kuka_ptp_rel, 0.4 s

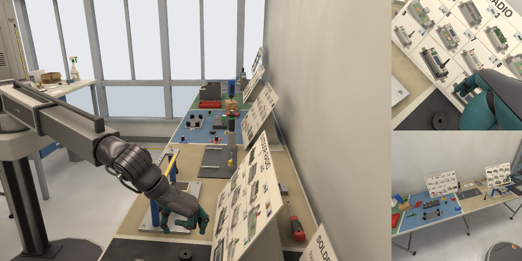R joints 33 85 278 28 -60 -51, 786 -380 93, -1 1 -100, 99 17 -1, 77, tips 15 2 122, 24 93 122, 6 93 123, -9 31 78, -18 32 71. Torso joints 678. Base. Camera 913 -995 587, -14 93 -34, 99 13 -3

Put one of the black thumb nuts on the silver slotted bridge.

PTP_REL {A1 0.32, A2 -1.42, A3 6.7, A4 0.93, A5 1.11, A6 -1.42}
